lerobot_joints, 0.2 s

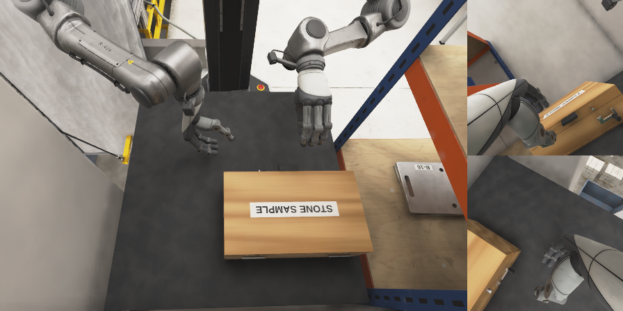R joints 47 47 -51 92 -116 74 -33, 626 -127 884, 26 73 -63, 1 -66 -75, 50, tips 13 18 134, 25 84 136, 7 84 135, -11 84 131. L joints 33 32 -61 109 -28 -65 80, 665 64 955, 61 -8 -79, -78 9 -62, 50, tips 13 -18 134, 25 -83 135, 6 -84 135, -11 -85 131. Torso joints 771. Base. Camera 953 -162 1473, -44 9 -89, 14 99 3
{"right_j1.pos": 47.4, "right_j2.pos": 47.4, "right_j3.pos": -51.2, "right_j4.pos": 92.1, "right_j5.pos": -115.8, "right_j6.pos": 73.8, "right_j7.pos": -33.2, "right_grip.pos": 48, "right_thumb_x.pos": 13.2, "right_thumb_y.pos": 17.8, "right_thumb_z.pos": 134.2, "right_index_x.pos": 24.9, "right_index_y.pos": 83.6, "right_index_z.pos": 135.6, "right_middle_x.pos": 6.6, "right_middle_y.pos": 83.8, "right_middle_z.pos": 135.2, "right_ring_x.pos": -11.1, "right_ring_y.pos": 83.9, "right_ring_z.pos": 130.9, "left_j1.pos": 33.4, "left_j2.pos": 32.5, "left_j3.pos": -60.6, "left_j4.pos": 108.5, "left_j5.pos": -27.6, "left_j6.pos": -65.1, "left_j7.pos": 80.0, "left_grip.pos": 48, "left_thumb_x.pos": 13.2, "left_thumb_y.pos": -17.8, "left_thumb_z.pos": 134.1, "left_index_x.pos": 24.6, "left_index_y.pos": -83.3, "left_index_z.pos": 135.5, "left_middle_x.pos": 6.4, "left_middle_y.pos": -83.7, "left_middle_z.pos": 135.1, "left_ring_x.pos": -11.2, "left_ring_y.pos": -84.7, "left_ring_z.pos": 131.5, "t1.pos": 770.9, "forward.pos": 0.0, "left.pos": 0.0, "turn_left.pos": 0.0}

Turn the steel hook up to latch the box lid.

{"right_j1.pos": 49.6, "right_j2.pos": 41.2, "right_j3.pos": -52.8, "right_j4.pos": 85.4, "right_j5.pos": -117.8, "right_j6.pos": 73.0, "right_j7.pos": -34.0, "right_grip.pos": 48, "right_thumb_x.pos": 13.4, "right_thumb_y.pos": 18.0, "right_thumb_z.pos": 134.2, "right_index_x.pos": 24.9, "right_index_y.pos": 83.7, "right_index_z.pos": 135.6, "right_middle_x.pos": 6.6, "right_middle_y.pos": 83.9, "right_middle_z.pos": 135.2, "right_ring_x.pos": -11.1, "right_ring_y.pos": 84.0, "right_ring_z.pos": 130.9, "left_j1.pos": 32.6, "left_j2.pos": 37.5, "left_j3.pos": -59.6, "left_j4.pos": 118.1, "left_j5.pos": -19.5, "left_j6.pos": -70.9, "left_j7.pos": 75.5, "left_grip.pos": 47, "left_thumb_x.pos": 13.4, "left_thumb_y.pos": -18.0, "left_thumb_z.pos": 134.1, "left_index_x.pos": 24.6, "left_index_y.pos": -83.4, "left_index_z.pos": 135.5, "left_middle_x.pos": 6.4, "left_middle_y.pos": -84.2, "left_middle_z.pos": 135.3, "left_ring_x.pos": -11.3, "left_ring_y.pos": -84.6, "left_ring_z.pos": 131.5, "t1.pos": 770.0, "forward.pos": 0.0, "left.pos": 0.0, "turn_left.pos": 0.0}
